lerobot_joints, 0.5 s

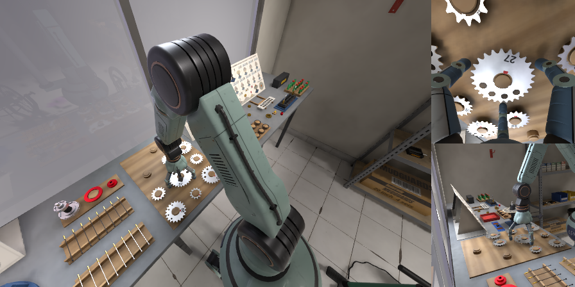R joints 4 25 122 1 26 -37, 393 -29 21, 0 0 -100, 85 53 0, 122, tips 0 -69 146, 60 34 147, -60 34 147. Torso joints 280. Base. Camera 22 149 673, 42 -52 -74, -77 -63 0
{"j1.pos": 4.0, "j2.pos": 24.7, "j3.pos": 121.7, "j4.pos": 1.2, "j5.pos": 26.0, "j6.pos": -37.2, "grip.pos": 86, "thumb_x.pos": 0.0, "thumb_y.pos": -69.1, "thumb_z.pos": 146.4, "index_x.pos": 59.6, "index_y.pos": 34.3, "index_z.pos": 147.0, "middle_x.pos": -59.7, "middle_y.pos": 34.2, "middle_z.pos": 146.7, "t1.pos": 280.0, "forward.pos": 0.0, "left.pos": 0.0, "turn_left.pos": 0.0}

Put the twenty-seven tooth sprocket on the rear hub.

{"j1.pos": 4.0, "j2.pos": 24.7, "j3.pos": 121.8, "j4.pos": 1.2, "j5.pos": 25.7, "j6.pos": -37.3, "grip.pos": 79, "thumb_x.pos": 0.0, "thumb_y.pos": -63.1, "thumb_z.pos": 146.4, "index_x.pos": 56.6, "index_y.pos": 32.3, "index_z.pos": 147.0, "middle_x.pos": -55.7, "middle_y.pos": 32.2, "middle_z.pos": 146.7, "t1.pos": 280.0, "forward.pos": -0.1, "left.pos": 0.0, "turn_left.pos": 0.0}
